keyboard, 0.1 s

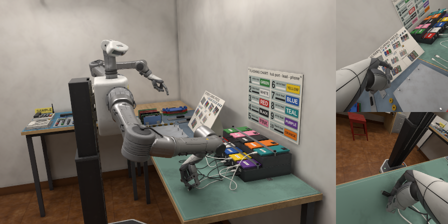R 74 609 1087, 16 94 -29, -76 31 57, 0, tips 19 44 122, 19 60 123, 7 48 68, -11 45 61. L -88 350 1950, 0 100 0, -100 0 -1, 0, tips 27 -86 102, 31 -119 131, 6 -43 70, -10 -41 63. Base. Camera 633, -1 24 97, 100 5 0

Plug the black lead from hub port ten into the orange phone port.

R> a3 r3 s1 k3 q2 l4 ring -1 1 0
